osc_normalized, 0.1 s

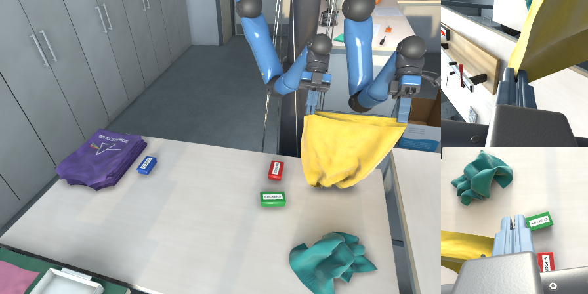R 520 105 1182, 71 1 -71, 13 -98 12, 3. L 516 374 1182, 70 0 -71, -71 -1 -70, 3. Base. Camera 1377 136 1713, -72 -30 -63, -33 94 -8

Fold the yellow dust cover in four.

[0.004, 0.001, 0.060, 0.000, 0.000, 0.000, 0.87, 0.003, 0.000, 0.065, 0.000, 0.000, 0.000, 1.00, 0.000, 0.000, 0.000]
